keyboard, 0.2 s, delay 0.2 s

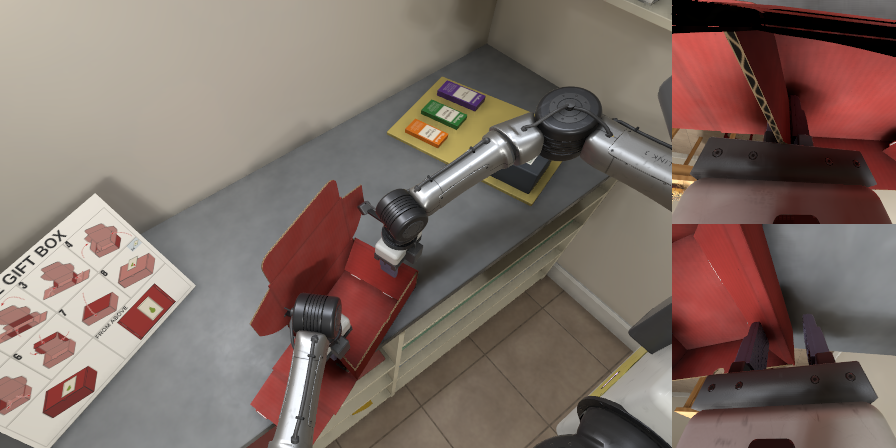R 65 805 429, -2 100 0, 63 1 77, 44. L -82 859 257, 4 100 -4, 64 0 77, 5. Base. Camera 880, -7 83 55, 100 8 0

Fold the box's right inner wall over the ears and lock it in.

R> d1 f11 w1 x6 L> x5
